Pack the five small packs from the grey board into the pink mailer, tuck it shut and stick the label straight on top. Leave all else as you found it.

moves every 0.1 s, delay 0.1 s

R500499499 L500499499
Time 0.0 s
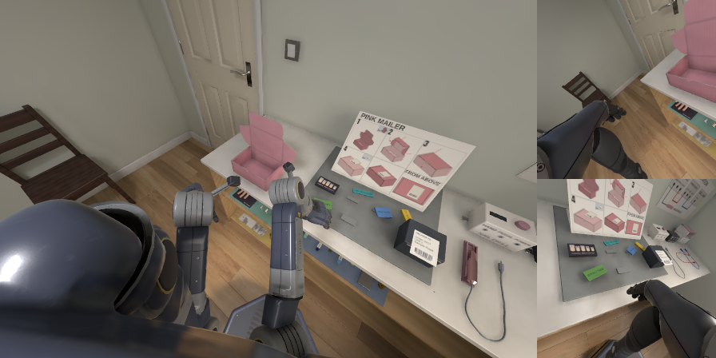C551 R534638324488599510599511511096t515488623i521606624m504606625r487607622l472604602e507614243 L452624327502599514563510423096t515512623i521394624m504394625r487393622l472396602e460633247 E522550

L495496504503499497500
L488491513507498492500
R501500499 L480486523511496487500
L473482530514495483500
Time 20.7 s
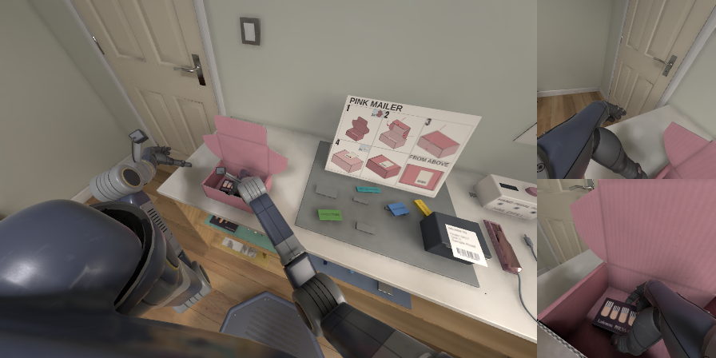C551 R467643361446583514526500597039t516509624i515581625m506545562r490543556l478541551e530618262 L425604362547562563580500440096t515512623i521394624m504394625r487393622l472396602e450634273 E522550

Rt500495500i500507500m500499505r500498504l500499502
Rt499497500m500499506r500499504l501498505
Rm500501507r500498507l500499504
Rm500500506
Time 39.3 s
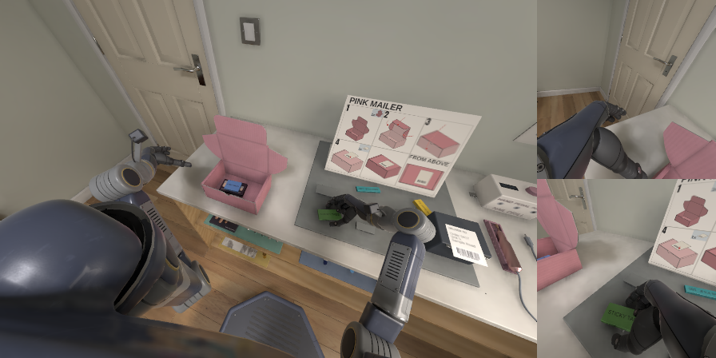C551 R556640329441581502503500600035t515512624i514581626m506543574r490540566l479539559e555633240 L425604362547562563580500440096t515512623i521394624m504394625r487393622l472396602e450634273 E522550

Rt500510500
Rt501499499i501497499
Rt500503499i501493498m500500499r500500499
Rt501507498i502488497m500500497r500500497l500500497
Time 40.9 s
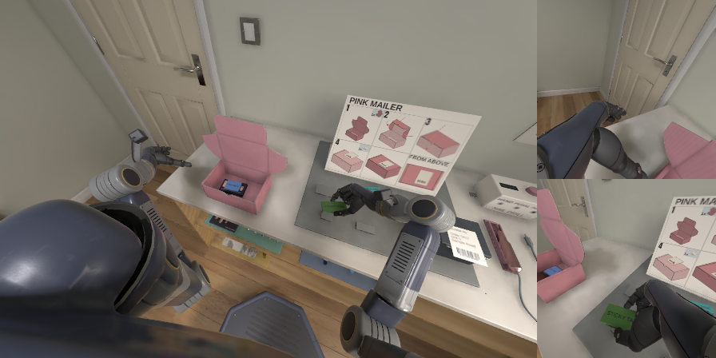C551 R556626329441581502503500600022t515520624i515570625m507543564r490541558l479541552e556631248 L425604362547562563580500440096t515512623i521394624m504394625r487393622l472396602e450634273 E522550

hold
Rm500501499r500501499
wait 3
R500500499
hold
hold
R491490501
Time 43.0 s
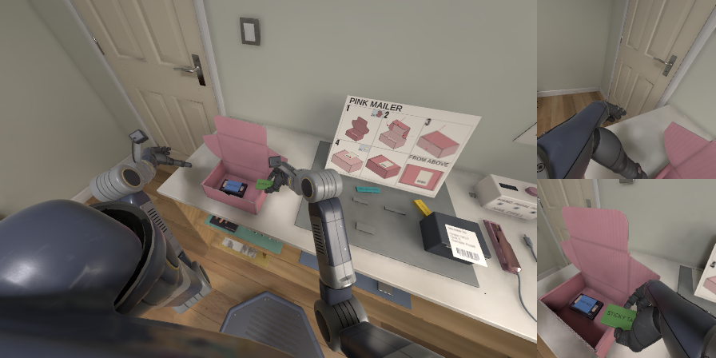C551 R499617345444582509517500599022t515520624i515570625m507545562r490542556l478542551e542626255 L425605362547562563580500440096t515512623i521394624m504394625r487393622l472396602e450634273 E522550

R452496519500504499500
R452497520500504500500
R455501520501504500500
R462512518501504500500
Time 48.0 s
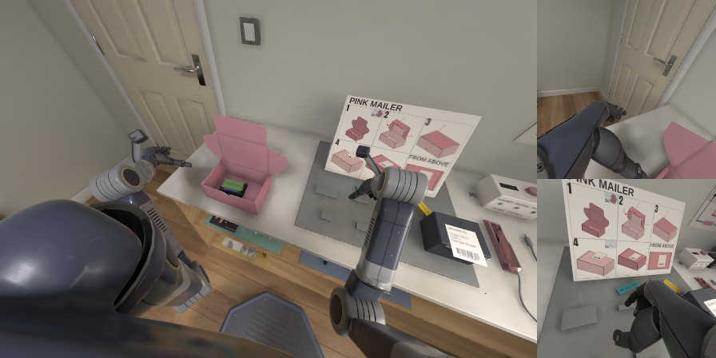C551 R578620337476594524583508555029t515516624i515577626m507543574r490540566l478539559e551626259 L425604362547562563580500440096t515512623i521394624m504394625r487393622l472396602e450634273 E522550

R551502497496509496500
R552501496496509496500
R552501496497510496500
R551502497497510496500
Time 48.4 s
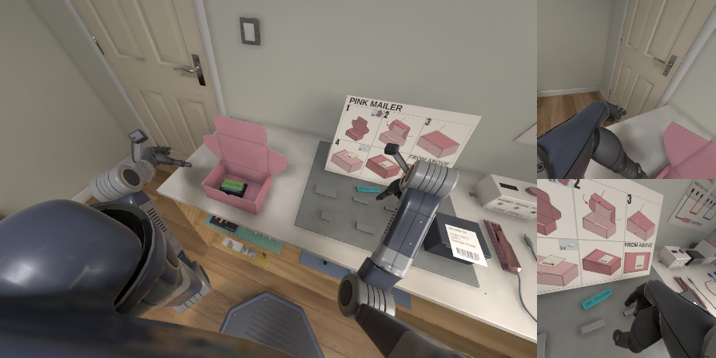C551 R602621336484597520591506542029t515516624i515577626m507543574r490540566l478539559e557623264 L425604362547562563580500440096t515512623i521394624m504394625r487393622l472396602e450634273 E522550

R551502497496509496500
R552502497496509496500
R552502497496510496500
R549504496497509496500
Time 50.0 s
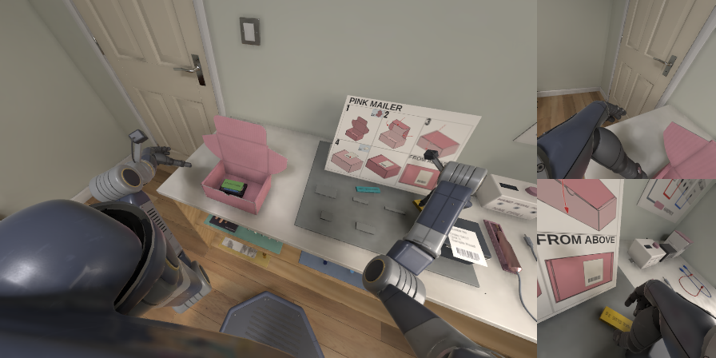C551 R643634336498599512599500517029t515516624i515577626m507543574r490540566l478539559e571616271 L425604362547562563580500440096t515512623i521394624m504394625r487393622l472396602e450634273 E522550

R500517501
R500514499
R500508499
hold
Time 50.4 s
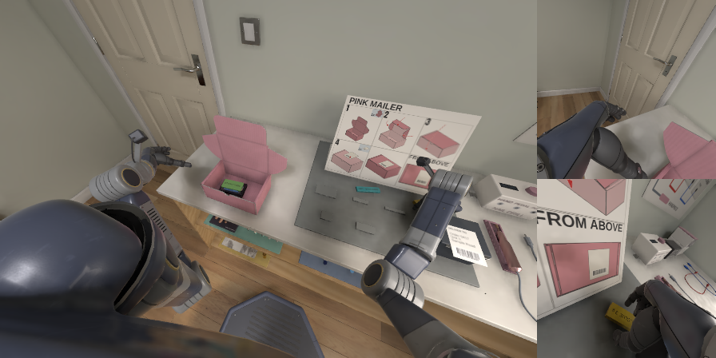C551 R643641337498599512599500517029t515516624i515577626m507543574r490540566l478539559e570617269 L424604362547562563580500440096t515512623i521394624m504394625r487393622l472396602e450634273 E522550

hold
Rt500504500i500495500
Rt500512500i500487500
Rt500512500i500487500
Rt500511500
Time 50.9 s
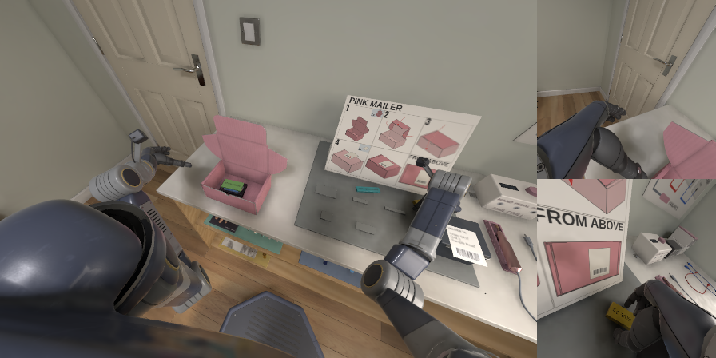C551 R643641337498599512599500517022t515521624i515572626m507543574r490540566l478539559e570618269 L424604362547562563580500440096t515512623i521394624m504394625r487393622l472396602e450634273 E522550

Rt500501500
Rt500502499i501494498
Rt501507498i502489497m500500497r500501498l501500498
Rt501512497i502487496r500500497
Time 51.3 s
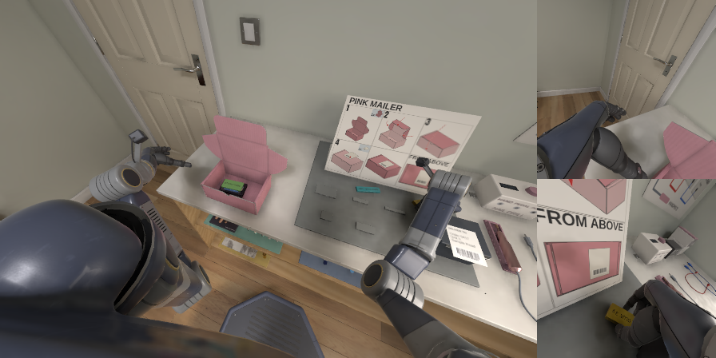C551 R643641337498599512599500517014t515526625i515566626m507543574r490540566l478539559e570618269 L425604362547562563580500440096t515512623i521394624m504394625r487393622l472396602e450634273 E522550

Ri501489497m500500497r500500497l501500497
Rt501513497i501489497m500500497r500500497
R500498499m500500497r500500497l501500497
R500494499m500500497r500500497
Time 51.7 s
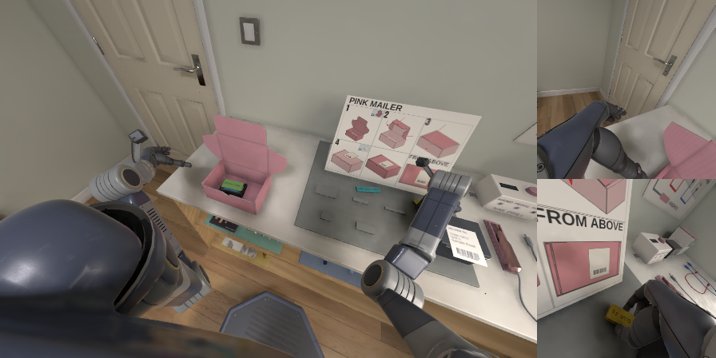C551 R643641337498599512599500517013t515526624i515564625m507543570r490540562l479539556e570618269 L425604362547562563580500440096t515512623i521394624m504394625r487393622l472396602e450634273 E522550

R500489499
R500481499m500500497r500501497l500500498
R500473499
R500470499m500500497r500501498l500501498
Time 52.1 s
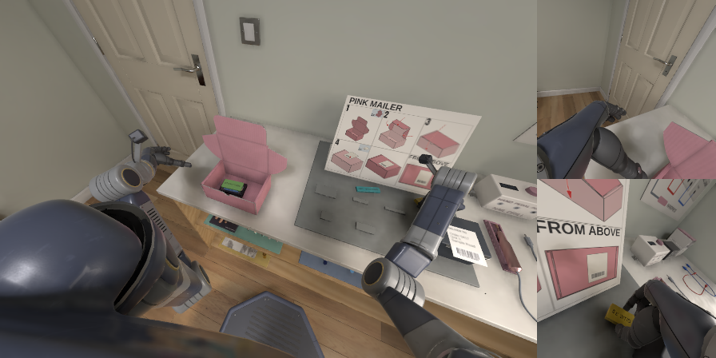C551 R643637337498599512599500517012t515526624i515564625m507543567r490540559l479539554e571616270 L424604362547562563580500440096t515512623i521394624m504394625r487393622l472396602e450634273 E522550

R500472499
R500483499m500501498r499501498l500501499
R500494499
hold
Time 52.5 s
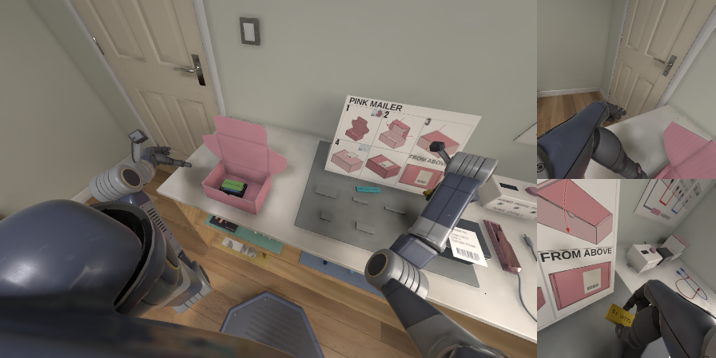C551 R643626337498599512599500517013t515526624i515564625m507544564r490541557l479540552e572613274 L425604362547562563580500440096t515512623i521394624m504394625r487393622l472396602e450634273 E522550

Rm500501499r500502499l500501499
R498498499500499500500
R489491500500498500500
R477484500500497500500
R463485500500494500500
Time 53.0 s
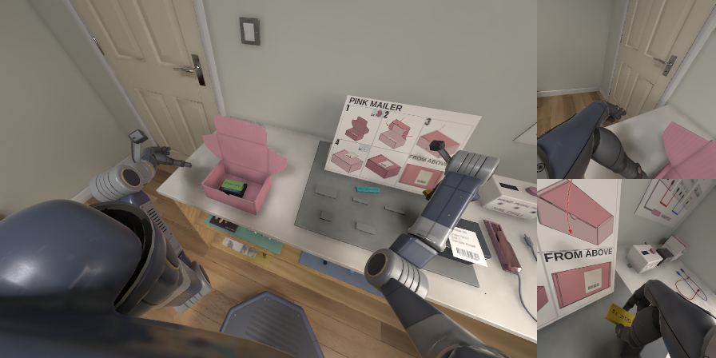C551 R641624337498599512598500518013t515526624i515564625m507545562r490543556l478541551e572613274 L424604362547562563580500440096t515512623i521394624m504394625r487393622l472396602e450634273 E522550

R453490500500492500500e478509496
R448495501500491500500
R447498501500490501500
R447498501499490501500
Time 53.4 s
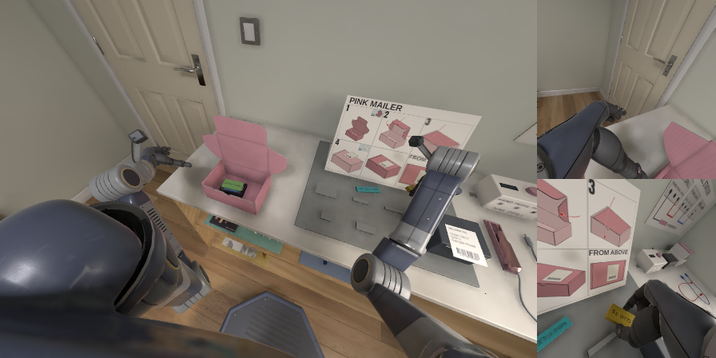C551 R621619338497599512596499529013t515526624i515564625m507545562r490543556l478541551e563617272 L425604362547562563580500440096t515512623i521394624m504394625r487393622l472396602e450634273 E522550

R447498501499490500500
R447498501500490500500
R447499501500490501500
R447499501500490501500
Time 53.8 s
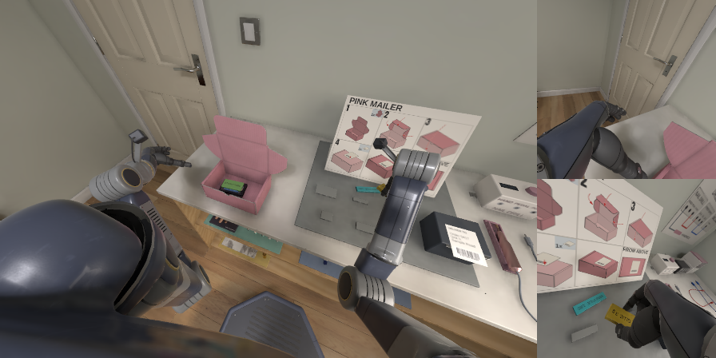C551 R601619338496599511591499542013t515526624i515564625m507545562r490543556l478541551e555621267 L425604362547562563580500440096t515512623i521394624m504394625r487393622l472396602e450634273 E522550

R447498501500491501500
R448498501500491501500
R448498501500490500500
R448498501500490500500
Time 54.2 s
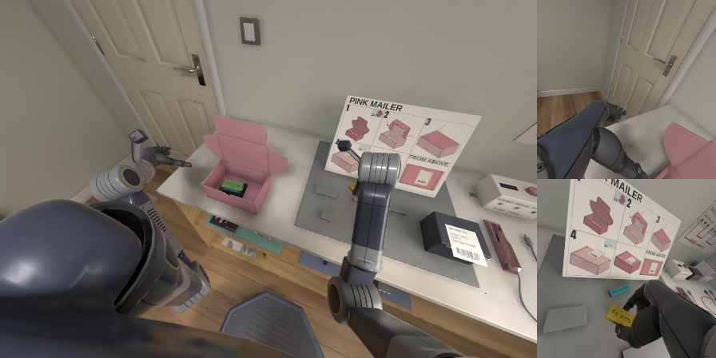C551 R574618339493599511583499556013t515526624i515564625m507545562r490543556l478541551e549623264 L425604362547562563580500440096t515512623i521394624m504394625r487393622l472396602e450634273 E522550

R448499501499490501500
R447499501499490501500
R447498501500490501500
R448497501501490500500
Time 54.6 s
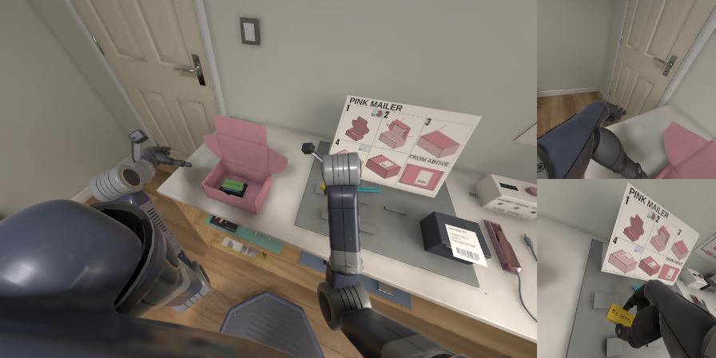C551 R550618340492599509573500568013t515526624i515564625m507545562r490543556l478541551e543622263 L425604362547562563580500440096t515512623i521394624m504394625r487393622l472396602e450634273 E522550

R448498500500491500500
R448498501500491501500
R448498502500490501500
R448498504500490500500
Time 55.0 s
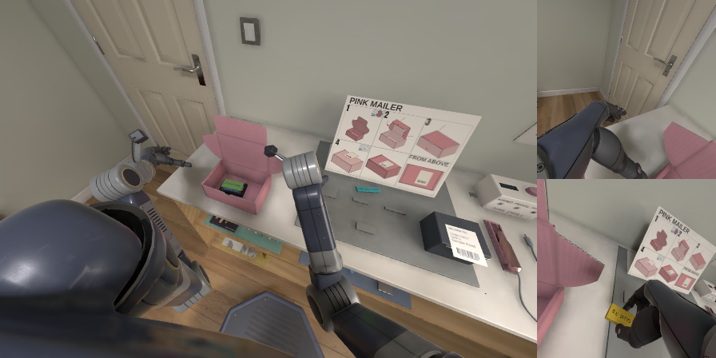C551 R526617341491599508563500578013t515526624i515564625m507545562r490543556l478541551e537620264 L425604362547562563580500440096t515512623i521394624m504394625r487393622l472396602e450634273 E522550

R448497507500490500500
R449497510500490501500
R450497514501490501500
R451497517501490500500
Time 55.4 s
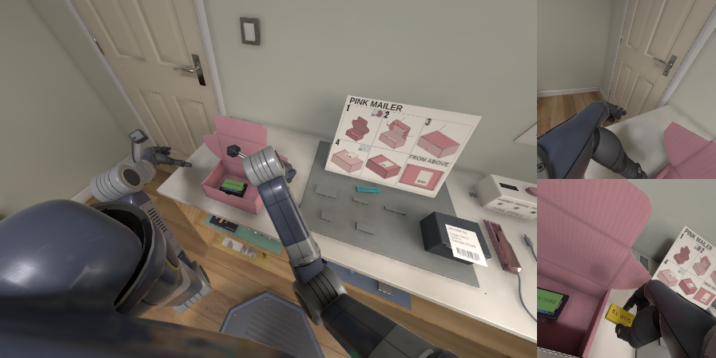C551 R506616343490599506551500586013t515526624i515564625m507545562r490543556l478541551e529615267 L425604362547562563580500440096t515512623i521394624m504394625r487393622l472396602e450634273 E522550

R452497519501491500500
R452497520500491501500
R453499520500490501500
R458507520501491501500
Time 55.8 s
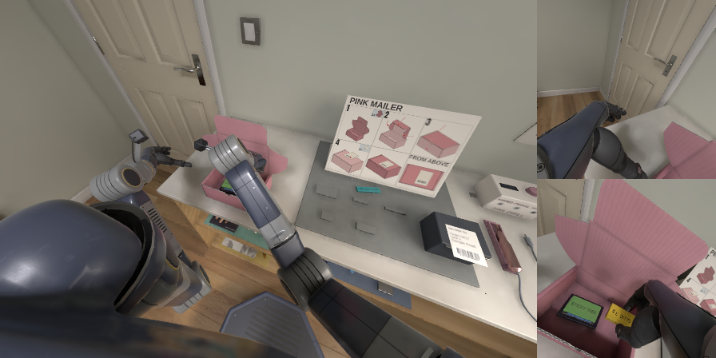C551 R481616353490599504537500593013t515526624i515564625m507545562r490543556l478541551e520604273 L425604362547562563580500440096t515512623i521394624m504394625r487393622l472396602e450634273 E522550

R465517518501493501500
R480529512501496501500
R494537506501498501500
R501536502
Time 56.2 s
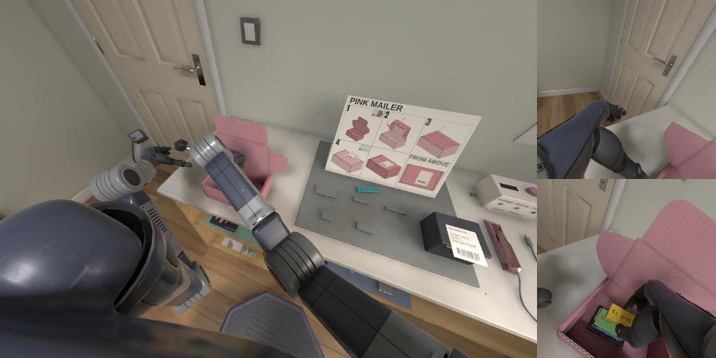C551 R466623360489599503527500596013t515526624i515564625m507545562r490543556l478541551e515594276 L425604362547562563580500440096t515512623i521394624m504394625r487393622l472396602e451634272 E522550

R503526501t501509498i501491498
R502514500t500503499i500497499
Rt500499500i500501500
Rt500498500i500502500
